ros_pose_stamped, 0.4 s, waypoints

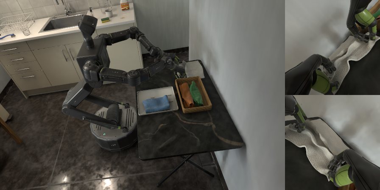R 678 -82 17, 0 0 -100, 97 24 0, 3, tips 16 39 123, 24 57 125, 6 57 124, -10 42 56, -22 41 51. L 665 96 25, 42 1 -91, -89 21 -41, 28, tips 15 -26 125, 24 -69 125, 6 -69 125, -10 -40 66, -22 -39 60. Base. Camera 527 -1379 1029, -10 74 -66, 99 0 -15
right_pose: {position: {x: 0.6783, y: -0.0818, z: 0.0173}, orientation: {x: 0.618, y: 0.786, z: 0.002, w: 0.001}}
right_gripper: {position: 0.0030}
right_thumb: {thumb_x: 0.0163, thumb_y: 0.0392, thumb_z: 0.1226}
right_index: {index_x: 0.0238, index_y: 0.0573, index_z: 0.1249}
right_middle: {middle_x: 0.0061, middle_y: 0.0571, middle_z: 0.1237}
right_ring: {ring_x: -0.0102, ring_y: 0.0423, ring_z: 0.0560}
right_little: {little_x: -0.0217, little_y: 0.0415, little_z: 0.0508}
left_pose: {position: {x: 0.6645, y: 0.0959, z: 0.0254}, orientation: {x: -0.615, y: 0.759, z: -0.132, w: 0.169}}
left_gripper: {position: 0.0278}
left_thumb: {thumb_x: 0.0147, thumb_y: -0.0260, thumb_z: 0.1247}
left_index: {index_x: 0.0236, index_y: -0.0688, index_z: 0.1255}
left_middle: {middle_x: 0.0062, middle_y: -0.0690, middle_z: 0.1253}
left_ring: {ring_x: -0.0097, ring_y: -0.0403, ring_z: 0.0661}
left_little: {little_x: -0.0216, little_y: -0.0388, little_z: 0.0596}
base: {forward: 0.0000, left: 0.0000, turn_left: 0.000}

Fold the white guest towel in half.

right_pose: {position: {x: 0.6587, y: -0.0879, z: 0.0252}, orientation: {x: 0.618, y: 0.787, z: 0.002, w: 0.001}}
right_gripper: {position: 0.0000}
right_thumb: {thumb_x: 0.0162, thumb_y: 0.0494, thumb_z: 0.1185}
right_index: {index_x: 0.0225, index_y: 0.0527, index_z: 0.1228}
right_middle: {middle_x: 0.0060, middle_y: 0.0529, middle_z: 0.1220}
right_ring: {ring_x: -0.0104, ring_y: 0.0425, ring_z: 0.0558}
right_little: {little_x: -0.0212, little_y: 0.0412, little_z: 0.0509}
left_pose: {position: {x: 0.6435, y: 0.0967, z: 0.0247}, orientation: {x: -0.615, y: 0.759, z: -0.133, w: 0.169}}
left_gripper: {position: 0.0304}
left_thumb: {thumb_x: 0.0152, thumb_y: -0.0234, thumb_z: 0.1246}
left_index: {index_x: 0.0236, index_y: -0.0689, index_z: 0.1247}
left_middle: {middle_x: 0.0062, middle_y: -0.0693, middle_z: 0.1258}
left_ring: {ring_x: -0.0106, ring_y: -0.0403, ring_z: 0.0662}
left_little: {little_x: -0.0215, little_y: -0.0389, little_z: 0.0597}
